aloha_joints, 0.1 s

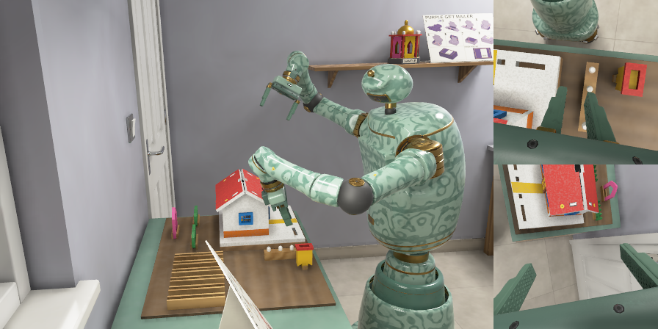R joints 121 59 -59 113 -118 122 99, 467 -242 1201, 47 29 -83, 86 8 51, 110. L joints 92 38 -73 89 155 -137 -81, 494 192 931, -35 -12 -93, 9 98 -16, 24. Torso joints 238. Base. Camera 701 1462 1479, -6 -96 -28, -100 8 -3
[1.608, 0.665, -1.275, 1.551, 2.699, -2.397, -1.417, 0.22, 2.114, 1.035, -1.031, 1.970, -2.058, 2.126, 1.729, 1.00, 0.238, 0.000, 0.000, 0.000]

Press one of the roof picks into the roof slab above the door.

[1.593, 0.710, -1.368, 1.654, 2.635, -2.379, -1.289, 0.22, 2.114, 1.035, -1.031, 1.970, -2.058, 2.126, 1.729, 1.00, 0.238, 0.000, 0.000, 0.000]
